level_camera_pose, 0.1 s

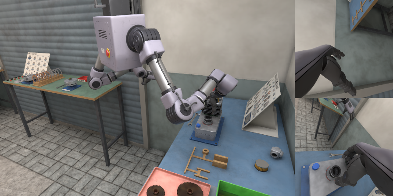R 326 543 976, -2 100 1, -32 -1 95, 65, tips 15 7 124, 24 87 125, 5 87 125, -11 40 66, -27 38 59. L 2 537 1465, -11 74 67, -96 8 -25, 96, tips 15 12 123, 26 -105 124, 5 -106 125, -16 -106 122, -40 -102 103. Base. Camera 707, -2 42 91, 100 6 0
R582636494498600501468499595065t500500500i500500500m500500500r500500500l500500500 L501634616489574567404508475096t500500500i500500500m500500500r500500500l500500500 B500500500

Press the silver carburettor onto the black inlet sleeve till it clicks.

Ri500501500
